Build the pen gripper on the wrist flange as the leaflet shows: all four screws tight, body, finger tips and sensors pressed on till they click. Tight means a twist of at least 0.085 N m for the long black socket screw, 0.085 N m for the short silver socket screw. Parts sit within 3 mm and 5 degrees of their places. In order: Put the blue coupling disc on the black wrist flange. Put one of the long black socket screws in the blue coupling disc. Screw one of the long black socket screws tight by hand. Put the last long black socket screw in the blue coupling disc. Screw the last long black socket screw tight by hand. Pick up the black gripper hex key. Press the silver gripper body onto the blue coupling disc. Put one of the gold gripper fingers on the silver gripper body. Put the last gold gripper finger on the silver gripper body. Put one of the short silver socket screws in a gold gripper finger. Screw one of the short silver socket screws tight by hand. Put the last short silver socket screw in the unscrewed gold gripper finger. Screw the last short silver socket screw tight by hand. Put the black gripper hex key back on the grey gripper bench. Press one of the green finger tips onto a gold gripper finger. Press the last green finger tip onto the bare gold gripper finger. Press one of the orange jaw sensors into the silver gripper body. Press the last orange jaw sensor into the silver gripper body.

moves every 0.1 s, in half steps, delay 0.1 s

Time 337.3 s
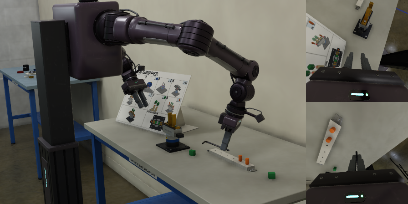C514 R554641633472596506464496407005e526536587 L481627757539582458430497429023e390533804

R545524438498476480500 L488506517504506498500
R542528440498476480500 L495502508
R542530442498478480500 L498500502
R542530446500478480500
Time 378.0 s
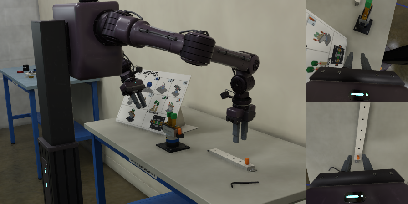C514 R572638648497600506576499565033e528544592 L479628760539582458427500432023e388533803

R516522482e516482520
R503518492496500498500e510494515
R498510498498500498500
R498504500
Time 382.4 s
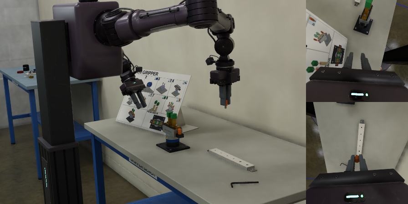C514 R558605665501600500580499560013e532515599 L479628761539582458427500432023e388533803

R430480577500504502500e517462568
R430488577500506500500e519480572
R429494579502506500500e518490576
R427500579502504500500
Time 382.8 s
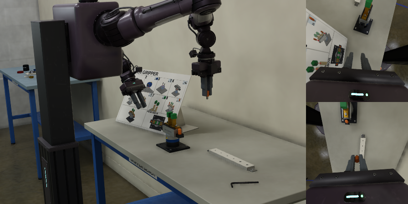C514 R543600682500600499582500557013e536507613 L479628761539582458427500432023e388533803

R427504579500504500500
R429510579500506500500
R431516579502506500500
R432524575502504500500
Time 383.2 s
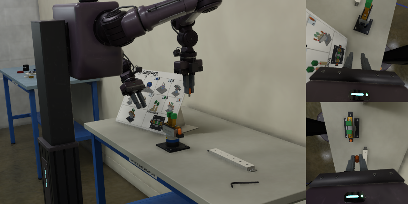C514 R527601701500600499584500554013e539507633 L479628761539582458427500432023e388533803

R434534572502504500500
R439546568502506500500e486526595
R443558562502506500500
R452572553502504500500
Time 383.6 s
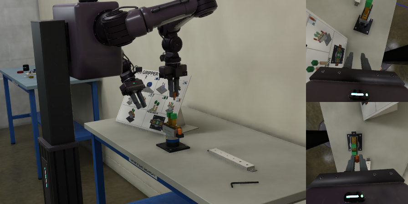C514 R514607716500600500586500551013e537511654 L479628761539582458427500432023e388533803

R462582540502504500500
R475586526502504500500
R487582513e487562533
R496562502e496552516
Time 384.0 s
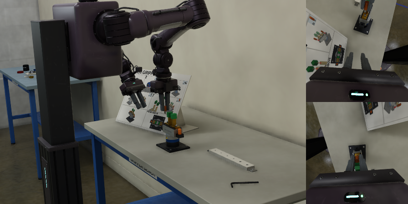C514 R504627728500600500588501547013e533523669 L479628761539582458427499431023e388532803

R498542498
R498522496500502500500
R498508498
hold
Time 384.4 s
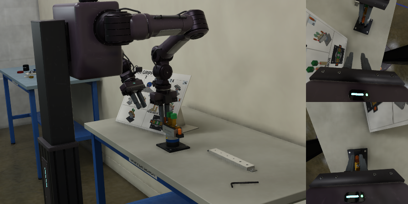C514 R503637728500600500589500546013e532531671 L479628761539582458427500432023e388532803

hold
hold
R500498496
hold
R500498496
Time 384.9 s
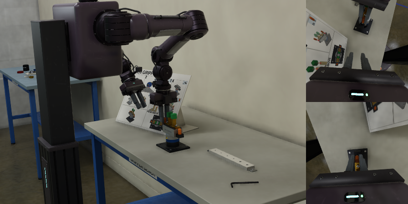C514 R503638728500600500589500546013e532531671 L479628761539582458427500431023e388532803

R501498494
hold
hold
hold
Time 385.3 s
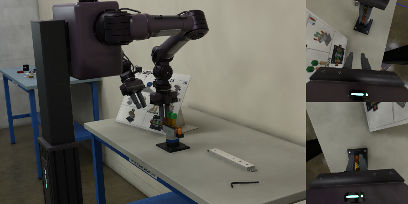C514 R503637728500600500589500546013e532531670 L479628761539582458427500432023e388532803

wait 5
R500502498
R500506500
R500508500
R498508498
R498508498
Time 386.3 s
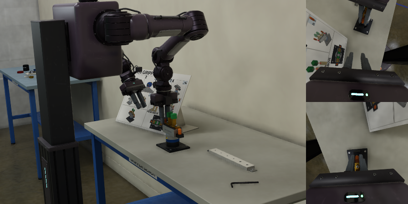C514 R503639728500600500589501546013e532532671 L479628761539582458427500432023e388532803

R500508498
R500508496
hold
hold
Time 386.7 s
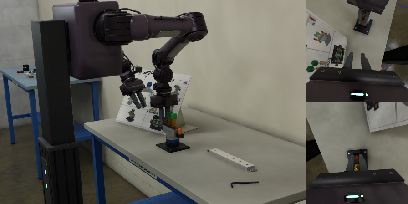C514 R503641728500600500589501546013e532533671 L479628761539582458427500432023e388532803

hold
R498502498
R498508498
R500510498
R500508498
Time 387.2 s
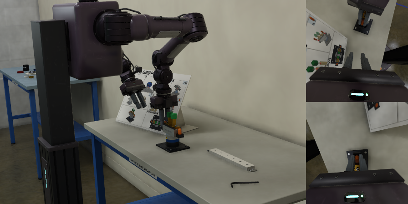C514 R503642728500600500589500546013e532534672 L479628761539582458427500432023e388532803

R498508498
R498510496
hold
hold
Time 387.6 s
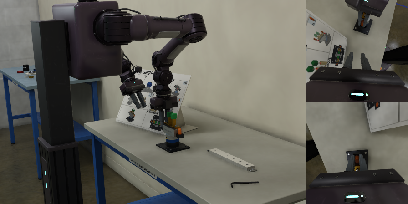C514 R503643728500600500589500546013e531535672 L479628761539582458427500432023e388532803

R500506496
R500502496
R498500496
R498498496
hold
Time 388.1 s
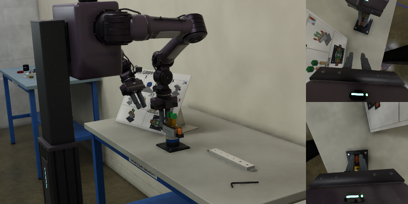C514 R503643728500600500589500546013e531534672 L479628761539582458427499432023e388533803

hold
hold
R498498496500500500514
R500498496500500500513
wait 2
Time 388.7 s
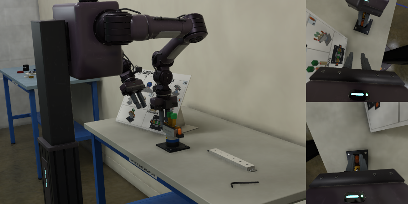C514 R503643728500600500589500546013e532534672 L479628761539582458427500432023e388532803

hold
hold
R498494500
R498486500
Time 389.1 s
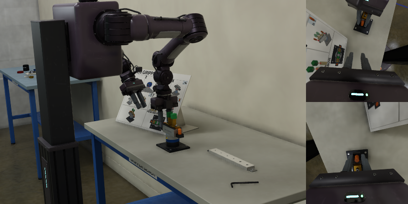C514 R504643728500600500589500546026e532534671 L479628761539582458427500432023e388532803

R498468496502498500524
R499442494504496504500
R499424488505492509500
R498418476507486511500
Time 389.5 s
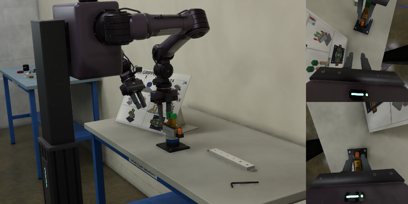C514 R503633728498600502588501548026e533530669 L479628761539582458427499432023e388532803

R498424458511484513500
R498438443512482517500
R501454434514480518500
R502468426514480518500
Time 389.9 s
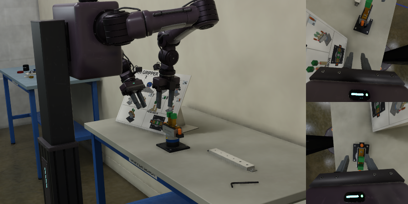C514 R503618718486599509580506560050e539521652 L479628761539582458427500432023e388532803

R500478422514482516500
R500486420514482516500
R500492418514482516500
R500496418517482514500e476504381
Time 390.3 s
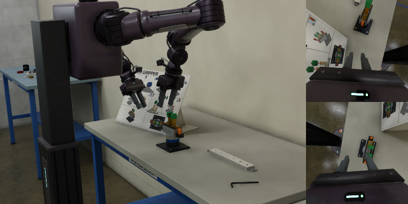C514 R504614701473595517570507571050e541521625 L479628761539582458427500432023e388532803

R498500419519482514500
R496504425519482514500
R492508437517484514500
R491512453513486509500
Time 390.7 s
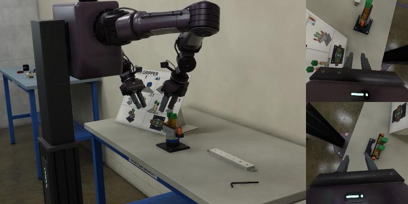C514 R504614684460588526559503581050e534523599 L479628761539582458427500432023e388532803

R489516469509490507500
R490518485508494505500
R490514495
R494506499
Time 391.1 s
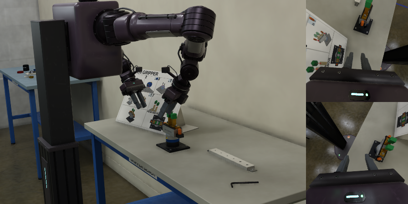C514 R502617679454584529554500584050e529526591 L479628761539582458427500432023e388532803

hold
R498500498500500500500
hold
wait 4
R498500502
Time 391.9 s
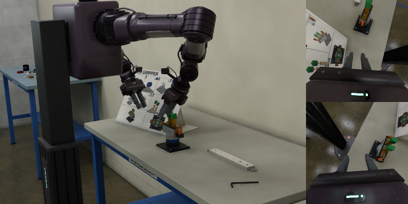C514 R501618679454584529553500584050e529527591 L479628761539582458427500432023e388532803

hold
hold
hold
hold
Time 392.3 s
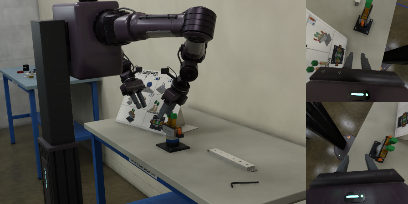C514 R501618679454584529553500585050e529527591 L479628761539582458427500432023e388532803

hold
hold
hold
hold
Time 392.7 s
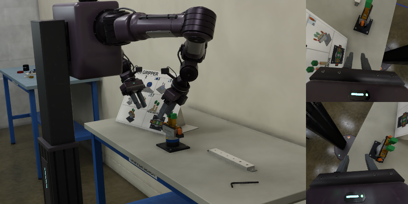C514 R501618679454584529553500584050e529527591 L479628761539582458427500432023e388532803

hold
hold
hold
hold
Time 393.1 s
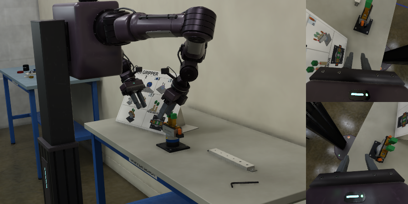C514 R501618679454584529553500584050e529527591 L479628761539582458427500432023e388532803

done
